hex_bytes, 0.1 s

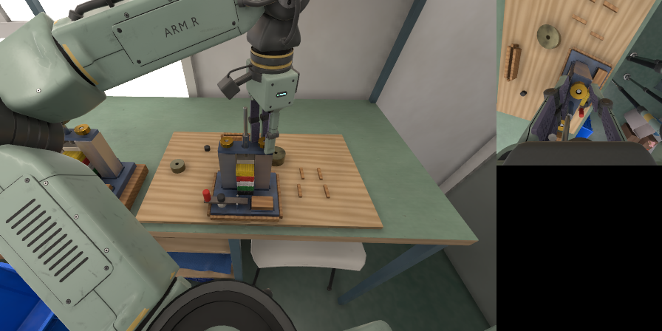R 35 275 333, 0 100 0, 37 1 -93, 33. Base. Head -17 47. Camera 454, 0 73 68, 100 0 0

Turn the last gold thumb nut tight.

8008008008007FC783CD8800800800800800
